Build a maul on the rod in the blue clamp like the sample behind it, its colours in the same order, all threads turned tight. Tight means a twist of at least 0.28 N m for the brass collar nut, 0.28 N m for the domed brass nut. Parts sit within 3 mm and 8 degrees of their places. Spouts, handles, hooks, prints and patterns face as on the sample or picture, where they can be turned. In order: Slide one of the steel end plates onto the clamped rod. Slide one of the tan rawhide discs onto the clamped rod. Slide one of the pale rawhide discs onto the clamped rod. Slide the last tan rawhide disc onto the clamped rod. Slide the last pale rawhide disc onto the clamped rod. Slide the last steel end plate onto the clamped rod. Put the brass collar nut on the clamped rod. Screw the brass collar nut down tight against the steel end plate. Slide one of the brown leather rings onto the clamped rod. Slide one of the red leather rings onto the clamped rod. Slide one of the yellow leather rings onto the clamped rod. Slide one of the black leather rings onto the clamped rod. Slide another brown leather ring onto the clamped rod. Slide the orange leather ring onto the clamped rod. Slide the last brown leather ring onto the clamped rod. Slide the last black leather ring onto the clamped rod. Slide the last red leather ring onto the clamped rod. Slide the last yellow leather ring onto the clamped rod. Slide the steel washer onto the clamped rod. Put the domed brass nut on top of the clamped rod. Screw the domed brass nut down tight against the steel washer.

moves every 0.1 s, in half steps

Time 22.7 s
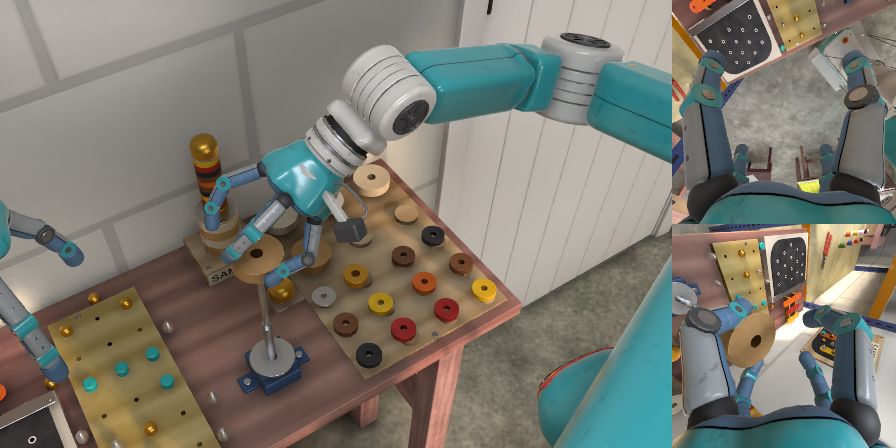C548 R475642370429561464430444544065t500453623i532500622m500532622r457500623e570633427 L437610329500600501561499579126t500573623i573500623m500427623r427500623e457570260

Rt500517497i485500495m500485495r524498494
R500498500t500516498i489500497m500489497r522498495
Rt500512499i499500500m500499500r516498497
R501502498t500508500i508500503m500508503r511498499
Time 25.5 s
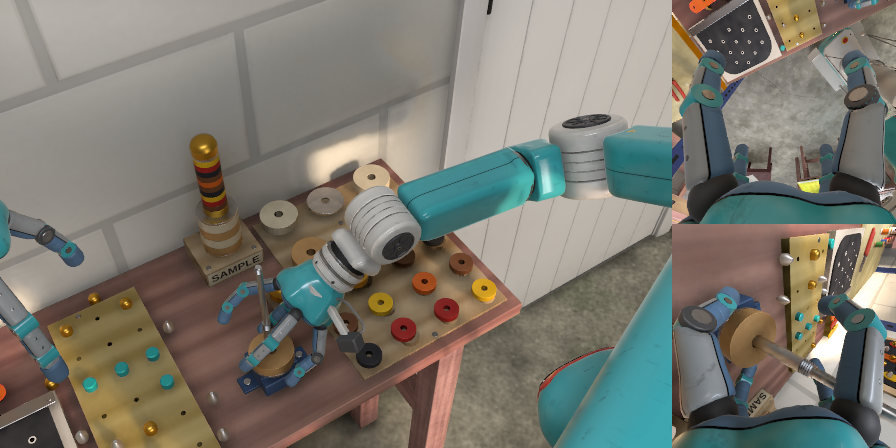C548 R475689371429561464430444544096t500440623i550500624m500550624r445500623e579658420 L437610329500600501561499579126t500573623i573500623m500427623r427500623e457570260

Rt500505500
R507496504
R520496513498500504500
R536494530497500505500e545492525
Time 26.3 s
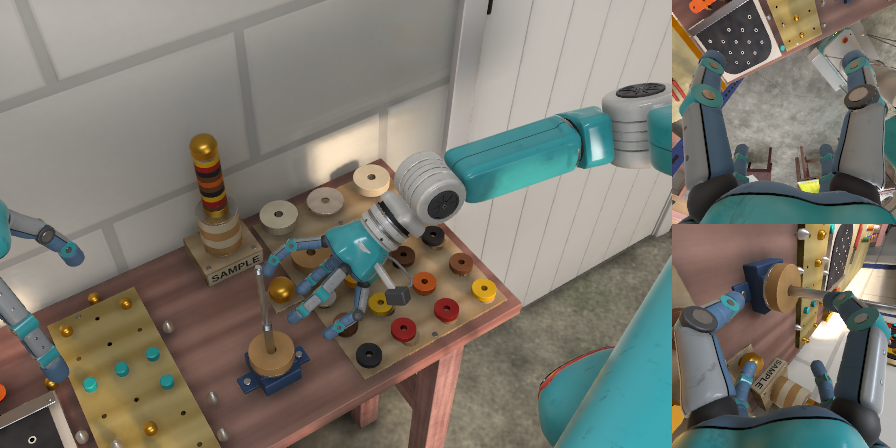C548 R489687388425553462434441546096t500445623i555500624m500554624r445500623e596653429 L437610329500600501561499579126t500573623i573500623m500427623r427500623e457570260

R546486591495500511500m500501500
R543486592495500511500
R540488592495500509500
R538488593495500509500
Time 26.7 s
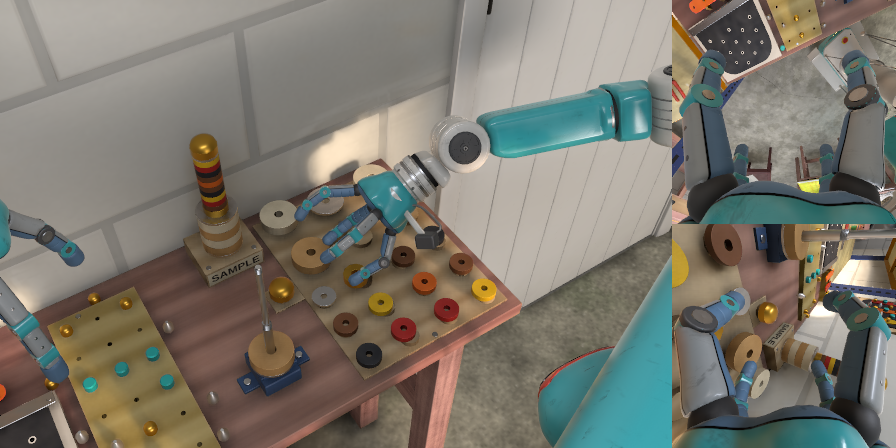C548 R497685408421547460439438549096t500445623i555500624m500555624r445500623e610648432 L437610329500600501561499579126t500573623i573500623m500427623r427500623e457570260

R538488593495500511500
R538490593496500512500
R535494594496500512500
R535496594495498511500
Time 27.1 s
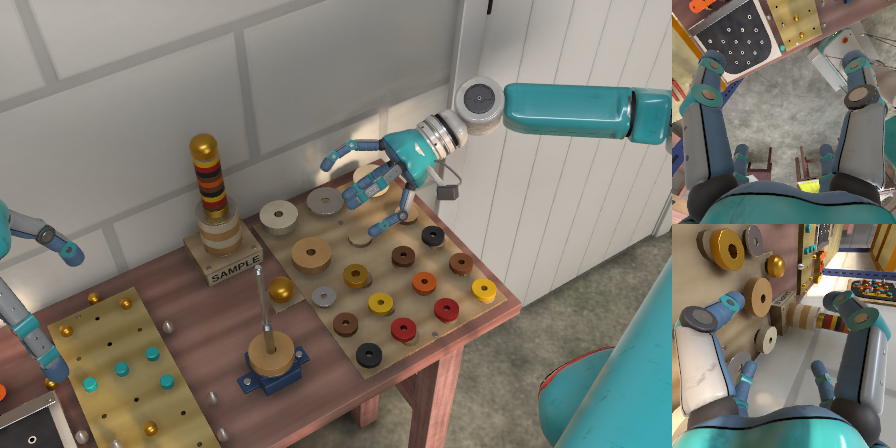C548 R505684429418539459444435551097t500445623i555500624m500555624r445500623e617653430 L437610329500600501561499579126t500573623i573500623m500427623r427500623e457570260

R535498594495500511500
R536502592495500511500
R535506585495500509500e482504500
R532508575498500508500e478498504
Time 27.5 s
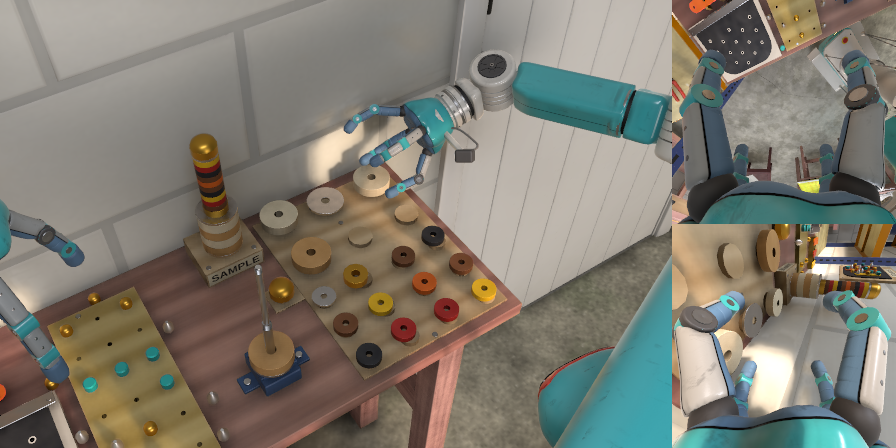C548 R512685449415532457448433554097t500445623i555500624m500555624r445500623e615656428 L437610329500600501561499579126t500573623i573500623m500427623r427500623e457570260

R525508557498500508500
R518506536
hold
R504498502
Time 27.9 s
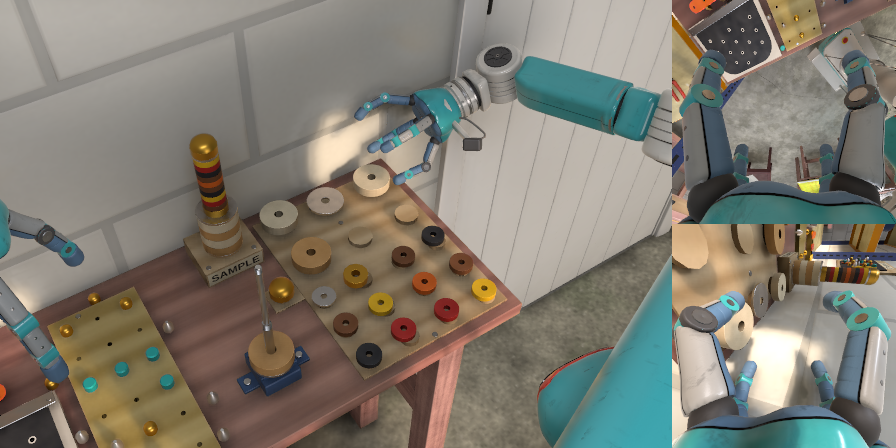C548 R515686455414529457450432554097t500445623i555500624m500555624r445500623e612656429 L437610329500600501561499579126t500573623i573500623m500427623r427500623e457570260

hold
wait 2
R488508494
R477520488
R475526487
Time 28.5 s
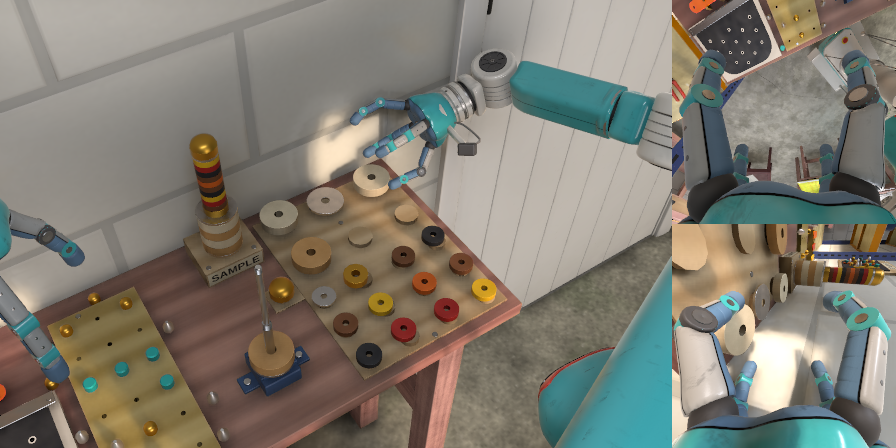C548 R512689454414529457450432554097t500445623i555500624m500555624r445500623e609657428 L437610329500600501561499579126t500573623i573500623m500427623r427500623e457570260

R484524492t500504500i497500500m500497500r504500500
R496520495t500512500i489500500m500489500r511500500
R501512498r511500500
R503504499t500508500i489500500m500489500r511500500
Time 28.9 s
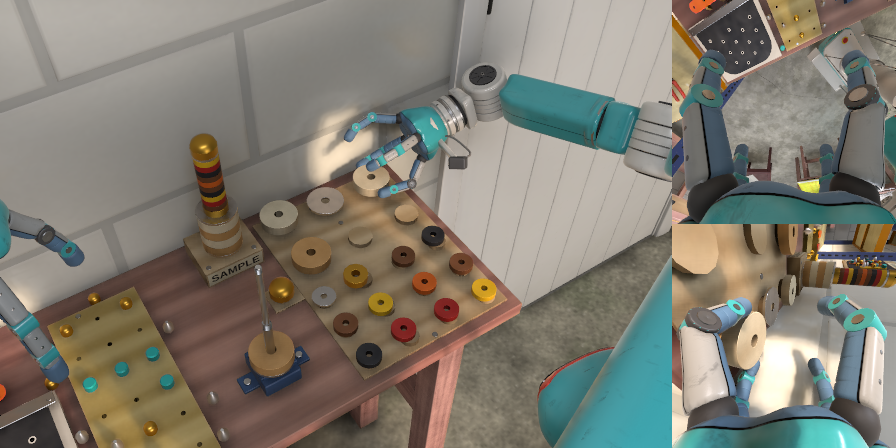C548 R510694453415529457450433554080t500454623i547500624m500547624r452500623e606659427 L437610329500600501561499579126t500573623i573500623m500427623r427500623e457570260

Rt500493500i496500500m500496500r499500500
Rt500494500r501500500
Rt500501500i493500499m500493499r509500499
R502496496t500513499i483500496m500483496r520500497
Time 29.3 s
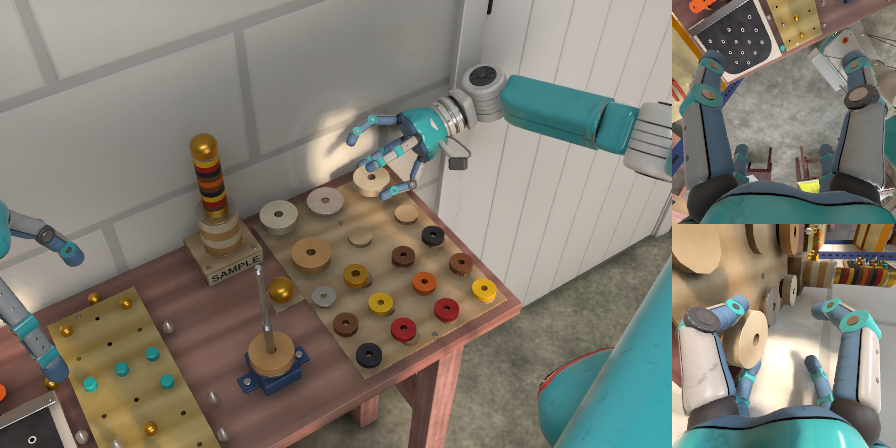C548 R510694453414529457450432554079t500450623i542500623m500542623r455500623e606659427 L437610329500600501561499579126t500573623i573500623m500427623r427500623e457570260

R502482487t500517498i478500494m500478494r524500495
R502462474i484500496m500484496r520500496
R495444453500498500500t500519497i489500497m500489497r522500495
R484434434500494500500t500515498i498500500m500498500r518500496e538482508
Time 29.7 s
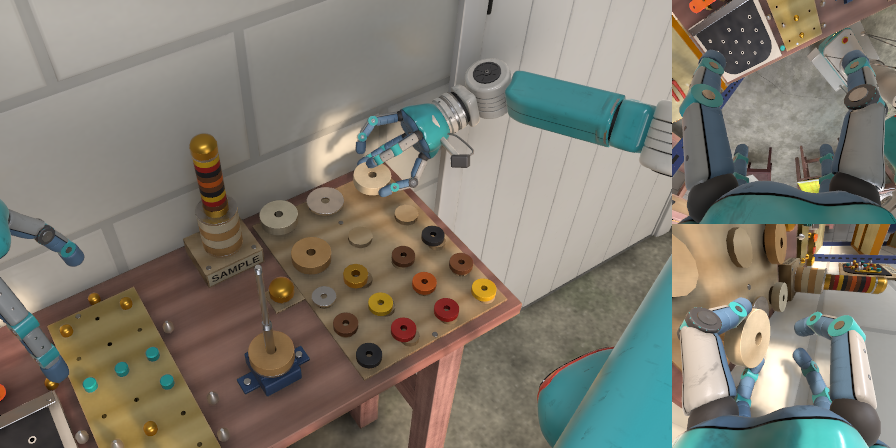C548 R510687448415529457450433554055t500452623i521500619m500521619r459500623e612658427 L437610329500600501561499579126t500573623i573500623m500427623r427500623e457570260

R475430422500492500500t500512499i505500502m500505502r514500498e526478511
R472430418499492502500t500509500i509500504m500509504r510500499e517478511
R469432415499494502500t500507499i510500503m500510503r508499499
R465432415500494500500t500506500i508500502m500508502r507499499
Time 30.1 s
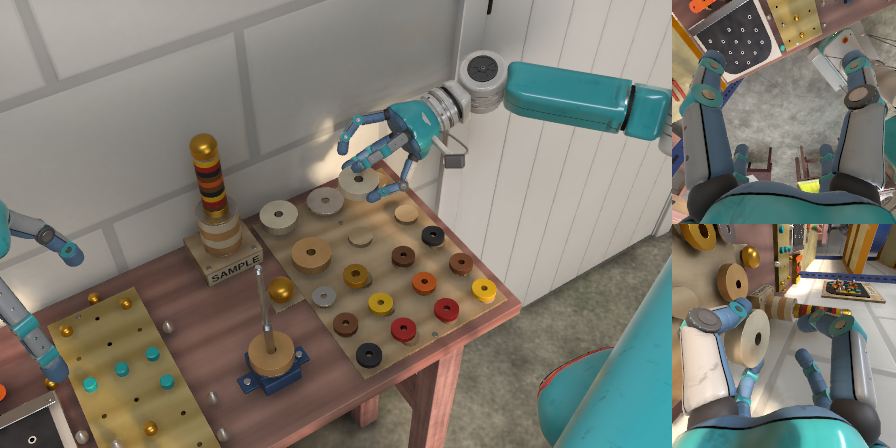C548 R504673431417529453447432552062t500452623i528500622m500528622r458500623e616653430 L437610329500600501561499579126t500573623i573500623m500427623r427500623e457570260

R463434414500492500500t500505500i507500501m500506501r505499500
R463436414500492500500t500507500i501500500m500501500r509499499
R461438413500492500500t500512499i494500499m500494499r514499498
R461440413500492500500t500516498i487500496m500487496r522499495e461466516
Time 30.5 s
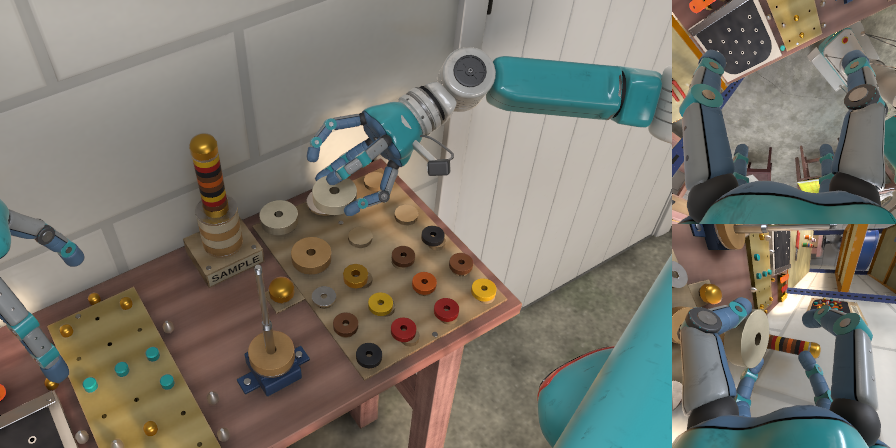C548 R496660412420529448444433548065t500452623i531500622m500531622r458500623e611648433 L437610329500600501561499579126t500573623i573500623m500427623r427500623e457570260

R461442410499492502500t500517498i487500496m500487496r523499495e454464515
R460444412499494502500t500514498i495500498m500495498r519499496
R459448409500494500500t500511499i504500502m500505502r513499498
R457450408500492500500t500508499i509500503m500509503r510499498
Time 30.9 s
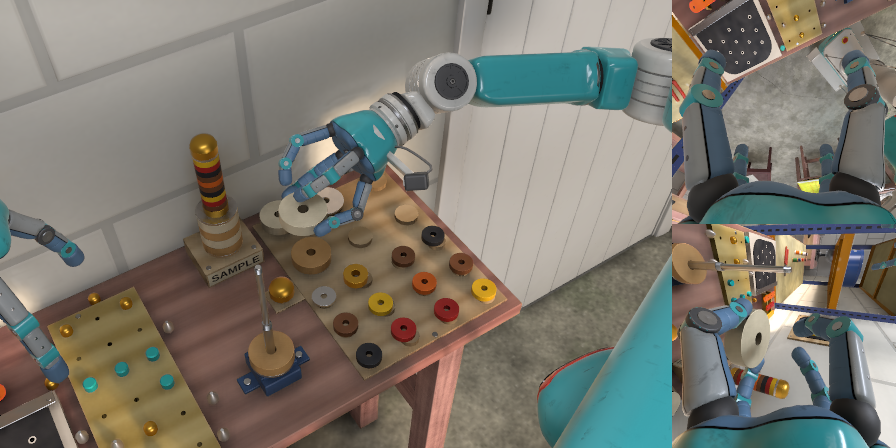C548 R487648393422528444442432546056t500452623i522500619m500522619r459500623e600640435 L437610329500600501561499579126t500573623i573500623m500427623r427500623e457570260

R459456409500492500500t500507500i510500503m500510503r508499499
R460464415500494500500t500506500i508500502m500508502r506499500
R469476428t500505500i506500501m500506501r505499500
R481486450500498500500t500507500i501500500m500501500r509499499e462476494
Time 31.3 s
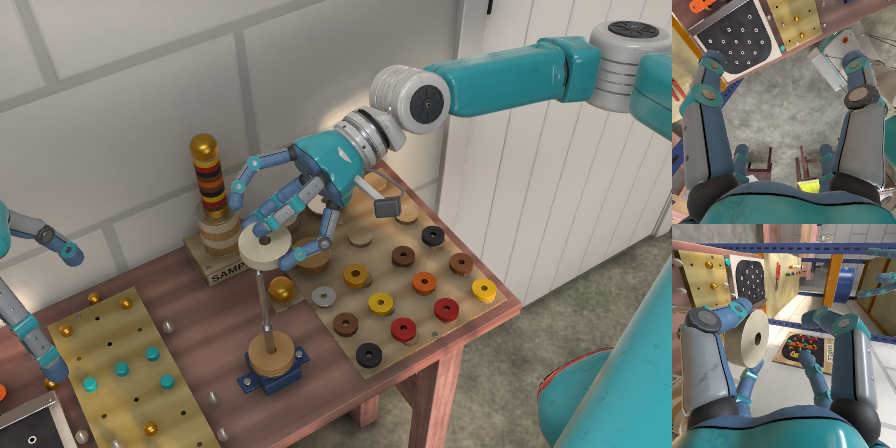C548 R479642376425528440440432543066t500452623i531500622m500531622r457500623e586634434 L437610329500600501561499579126t500573623i573500623m500427623r427500623e457570260

R491494473t500511499i494500498m500494498r515499497e481486497
Rt500516498i487500496m500487496r522499495
Rt500517498i487500496m500487496r523499495
Rt500514498i495500498m500495498r519499496
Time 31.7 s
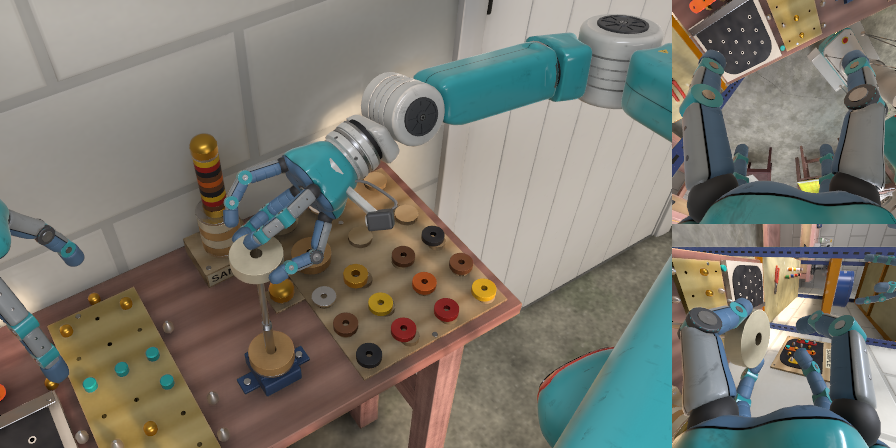C548 R477641371425528440440433543056t500453623i523500619m500523619r459500623e583632433 L437610329500600501561499579126t500573623i573500623m500427623r427500623e457570260

Rt500511499i504500502m500504502r514499498
Rt500508499i509500503m500509503r510499498
R502500501498500499500t500506500i511500503m500511503r507498499
R498504504496500495500t500505500i509500502m500509502r505498500
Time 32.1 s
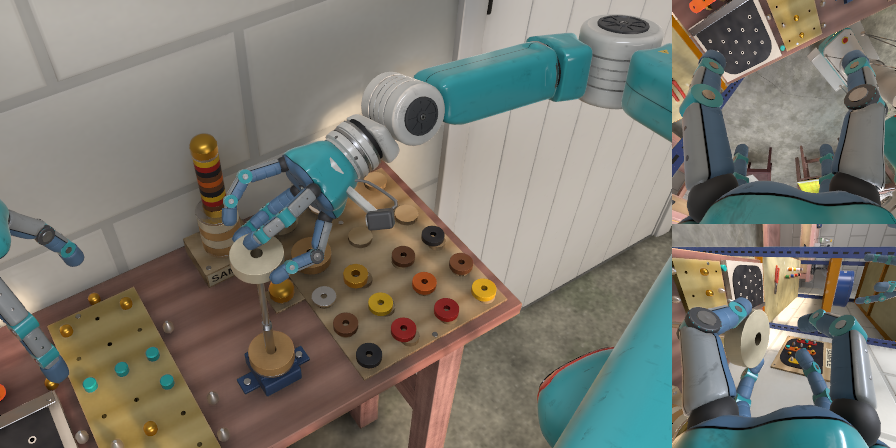C548 R477641372425528440440433543063t500452623i528500622m500528622r458500623e583632433 L437610329500600501561499579126t500573623i573500623m500427623r427500623e457570260

R498506504494500495500i507500501m500507501r505499500
R499506502t500508500i499500500m500499500r510498499
R500508500t500513499i491500498m500491498r517498497
R501510498t500517497i484500495m500484495r524498494
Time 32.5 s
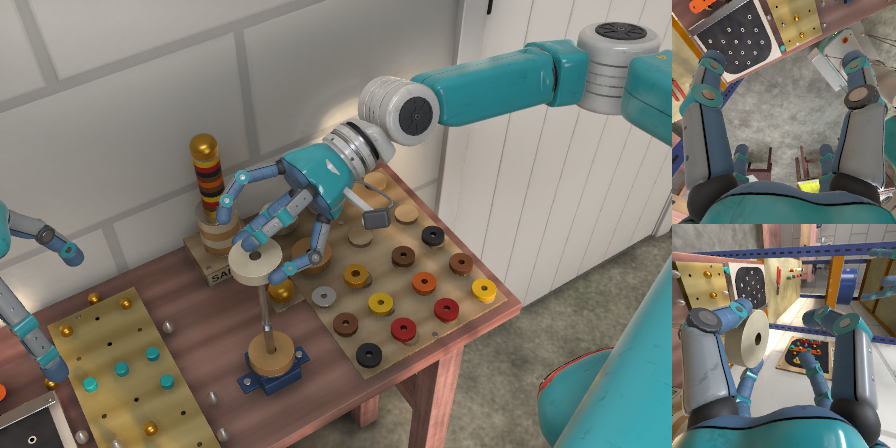C548 R477643372426529439438436545066t500453623i532500622m500532622r457500623e583634433 L437610329500600501561499579126t500573623i573500623m500427623r427500623e457570260

R503518499i488500496m500488496r523498495
R503526499t500513498i498500499m500498499r518498496
R503540499t500509499i506500502m500506502r514498497
R501556498t500507499i510500503m500510503r510498498
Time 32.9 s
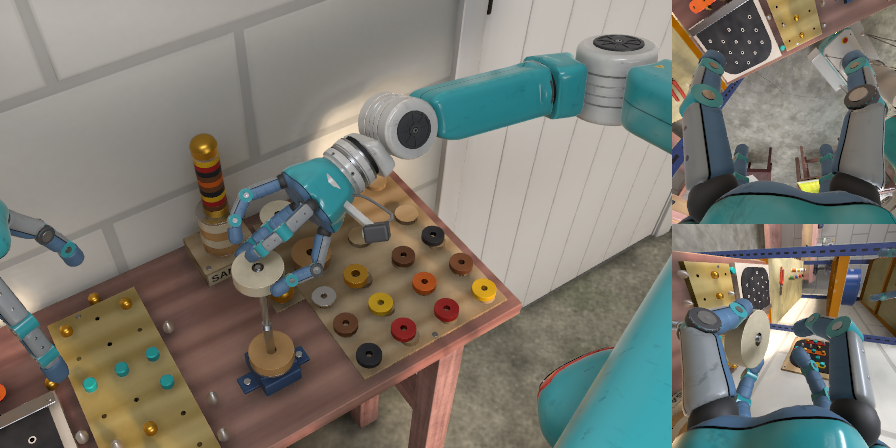C548 R477649372426529439438436545056t500453623i523500619m500523619r458500623e584639432 L437610329500600501561499579126t500573623i573500623m500427623r427500623e457570260

R501572498t500506500i510500503m500510503r508498499
R501580498t500505500i508500502m500508502r506498499
R503584499i506500501m500506501r505498500
R503584499t500509500i499500500m500499500r509498499e509552473
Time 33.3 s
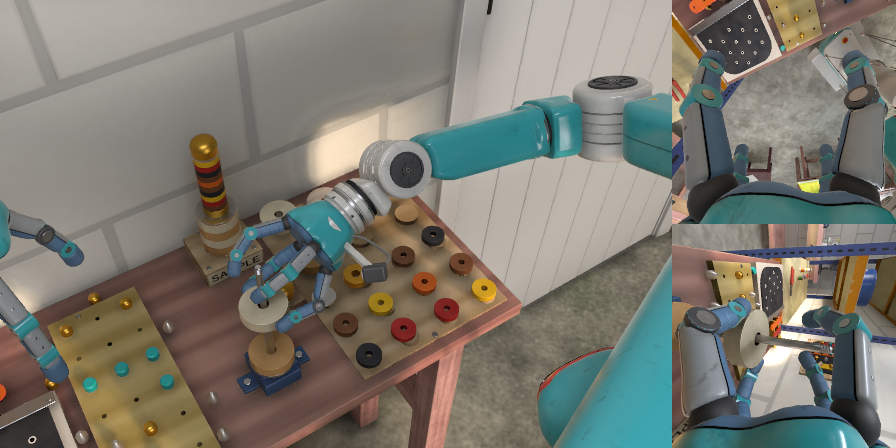C548 R477667372426528439438436545068t500452623i533500622m500533622r458500623e586651427 L437610329500600501561499579126t500573623i573500623m500427623r427500623e457570260

R503576499t500513499i492500498m500492498r515498497e506546474
R503566499t500517498i485500496m500485496r523498495e506544474
R502552501t500515498i489500496m500489496r521498495e506538476
R500536500t500512499i498500499m500498499r516498497
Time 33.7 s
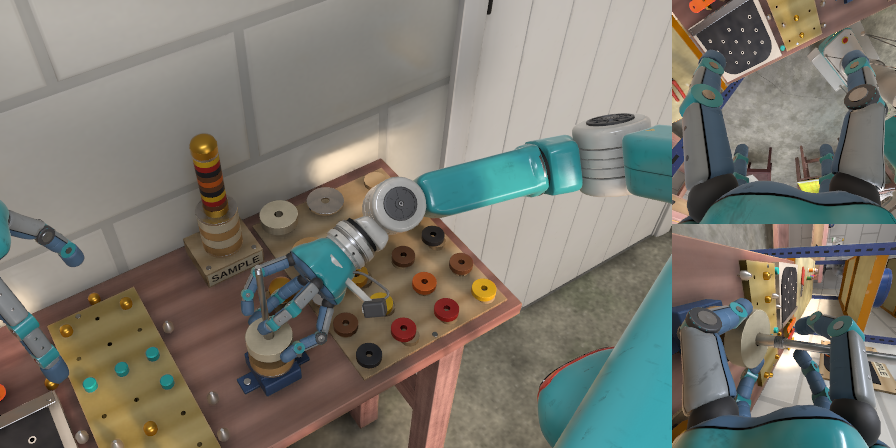C548 R477680372426528439438436545057t500453623i523500620m500523620r459500623e587660421 L437610329500600501561499579126t500573623i573500623m500427623r427500623e457570260

R501522498t500506500i503500501m500503501r508499499
R503506499t500501500i504500502m500504502r499500500
Rt500499500i505500501m500505501r498500500
Rt500498500i505500501m500505501r497500500
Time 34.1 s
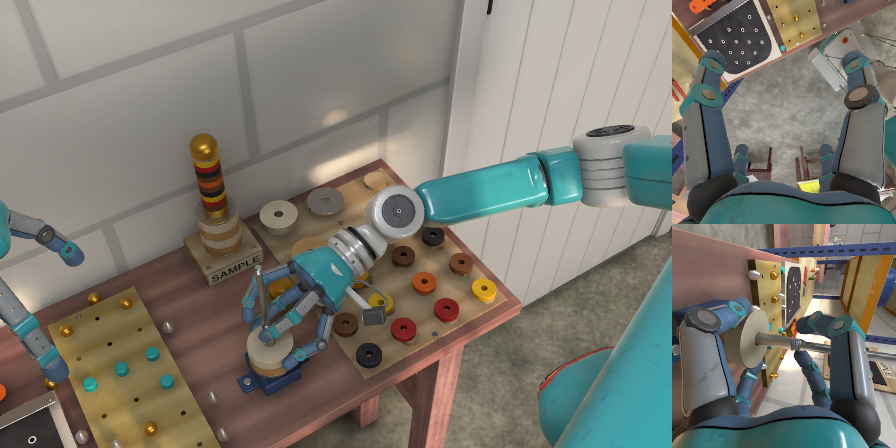C548 R477684372426528439438436545060t500451623i525500620m500525620r457500623e587662420 L437610329500600501561499579126t500573623i573500623m500427623r427500623e457570260

Rt500497500i506500501m500506501r497500500
Rt500493500i514500502m500514502r492500500
Rt500486499i525500502m500525502r485500500
Rt500491500i523500502m500523502r489500500
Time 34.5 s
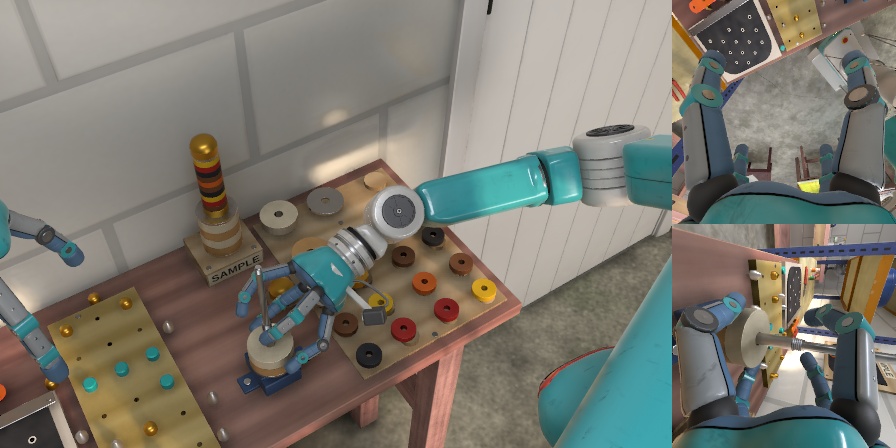C548 R477684372426528439438436545082t500443623i539500623m500539623r449500623e587662420 L437610329500600501561499579126t500573623i573500623m500427623r427500623e457570260

Rt500498500r495500500
Rt500505500i507500500
R506494505503502499500t500506500r501500500
R517488515505504496500i502500500m500502500
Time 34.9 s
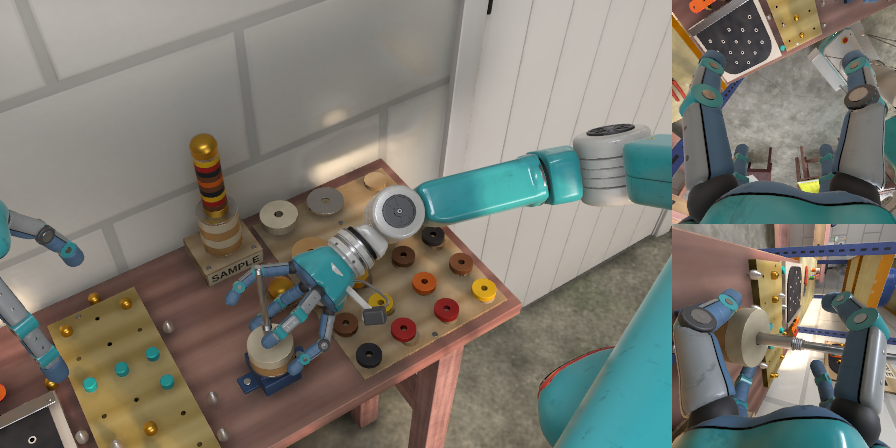C548 R477684373426529440438436545097t500443623i554500624m500554624r444500623e588662421 L437610329500600501561499579126t500573623i573500623m500427623r427500623e457570260

R526486533506508492500
R534488553508512488500
R533494571510514485500
R529500584513516484500
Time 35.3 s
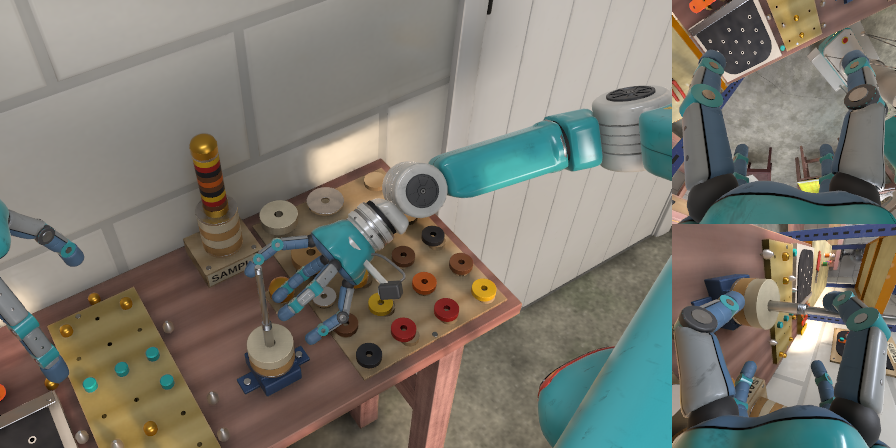C548 R483683381424537446437438546096t500445623i555500624m500555624r444500623e594652429 L437610329500600501561499579126t500573623i573500623m500427623r427500623e457570260

R522504590514516482500
R517510590514516482500e515454523
R515510589513516484500
R514508583513516484500
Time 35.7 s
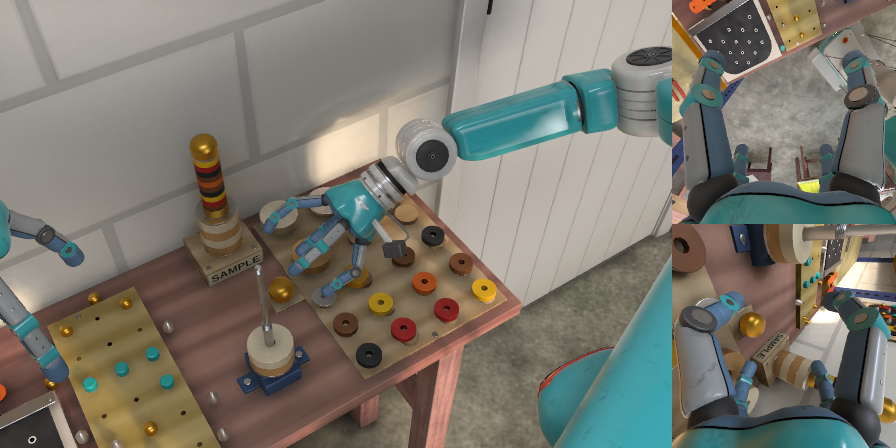C548 R487685401424551460435441548096t500445623i555500624m500555624r444500623e598643434 L437610329500600501561499579126t500573623i573500623m500427623r427500623e457570260

R514506570510514485500
R511502553507510490500
R509502531505506494500
R504498513
